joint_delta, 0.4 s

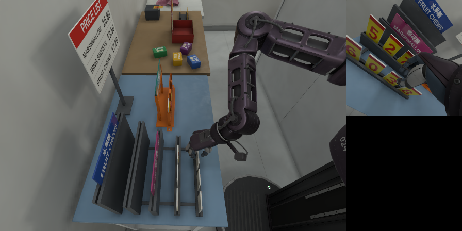R joints 97 28 -117 123 41 -69 102, 454 -19 948, 0 0 -100, 99 16 0, 16, tips 13 25 105, 20 54 106, 6 54 106, -8 34 55, -18 33 50. Torso joints 703. Base. Camera 480 228 1482, 13 -59 -80, -98 -19 -2

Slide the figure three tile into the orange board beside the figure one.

R468494489483464505503488t500506500i500494500m500494500r500500499l500500500 B500500500
